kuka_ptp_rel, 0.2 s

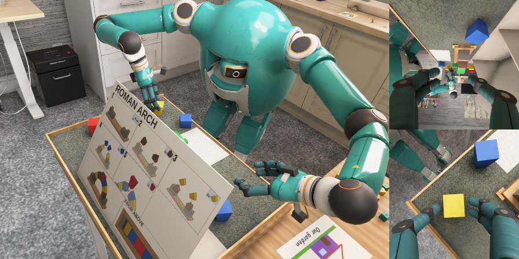R joints 73 71 -38 129 101 -89 37, 358 -156 60, -20 28 -94, 81 58 0, 52, tips 0 -35 145, 12 34 147, -12 34 147. L joints 80 70 -35 58 -47 106 -1, 540 305 155, -24 -81 -53, 96 -28 0, 52, tips 0 35 145, 12 -34 146, -12 -34 146. Torso joints 377. Base. Camera 995 424 648, -65 -41 -64, -58 81 8

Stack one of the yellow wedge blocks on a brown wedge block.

R: PTP_REL {A1 -1.11, A2 -0.57, A3 -0.88, A4 -0.05, A5 -1.61, A6 0.76, A7 -0.37}
R: GRIP(43.4)
R: SET_thumb({thumb_x 0.0, thumb_y 2.6, thumb_z 0.0})
R: SET_index({index_x 0.0, index_y -2.5, index_z 0.0})
R: SET_middle({middle_x 0.0, middle_y -2.5, middle_z 0.0})
L: GRIP(52.7)
